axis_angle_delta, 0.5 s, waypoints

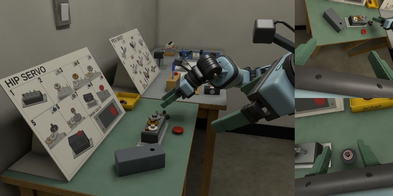R 598 -286 71, 74 2 -67, 3 -100 0, 56. L 432 163 266, 53 -54 -65, -50 -82 27, 110. Base. Camera 520 582 447, 15 -91 -38, -99 -17 0

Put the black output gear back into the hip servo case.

right position: 0.0 -0.1 -2.1; rotation: -0.69 0.32 -0.65 0.2; gripper: 4.7
left position: 0.0 0.0 0.0
base: 0.0 0.0 0.0
